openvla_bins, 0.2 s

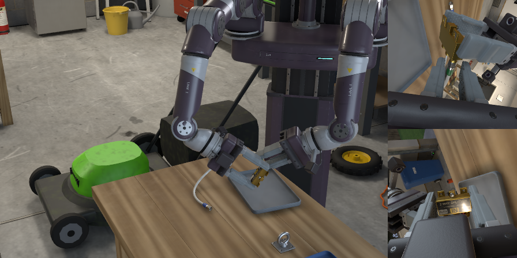R 162 118 1390, 84 54 6, -53 78 33, 54. L 181 83 1428, -83 37 42, -54 -74 -40, 25. Camera 818, -2 -90 -43

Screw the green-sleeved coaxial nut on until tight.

128 128 128 128 128 128 120 129 129 128 124 108 165 69
